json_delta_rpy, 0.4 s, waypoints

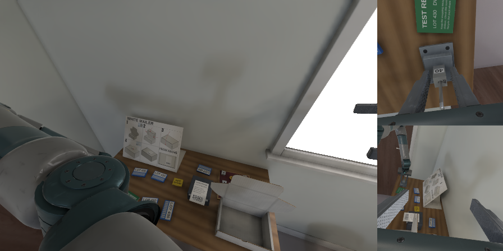R 543 -59 600, -18 93 -33, 95 25 19, 128. L 71 643 52, -12 25 -96, -90 -44 0, 42. Base. Camera 115 62 782, 56 55 -62, 70 -71 0

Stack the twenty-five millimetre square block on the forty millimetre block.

{"right": {"position": {"x": -0.3, "y": -0.4, "z": 0.1}, "rotation": {"roll": 0.1, "pitch": 0.0, "yaw": 0.0}}, "left": {"position": {"x": 8.1, "y": -5.2, "z": 90.5}, "rotation": {"roll": -0.1, "pitch": 0.0, "yaw": 1.0}}, "base": {"forward": 0.1, "left": 0.1, "turn_left": 0.0}}
